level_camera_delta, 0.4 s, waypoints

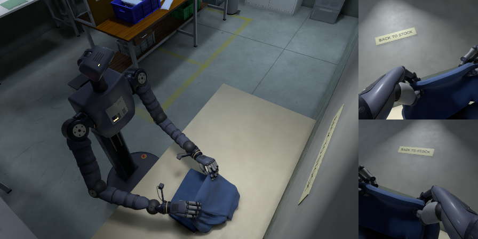R 13 1194 418, 84 53 11, 54 -79 -30, 3, tips 17 42 123, 22 60 126, 4 60 125, -13 54 121, -28 56 109. L 95 1194 566, 36 53 -77, -53 79 30, 4, tips 17 -41 123, 23 -60 126, 4 -59 125, -13 -54 122, -28 -54 110. Base. Camera 2147, -5 77 64, 100 7 0

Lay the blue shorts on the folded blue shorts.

R439555536500500500497t502527486i499481493m500492496r500500500l500500500 L439556536500500500496t502472486i497519492m501509496r500501500
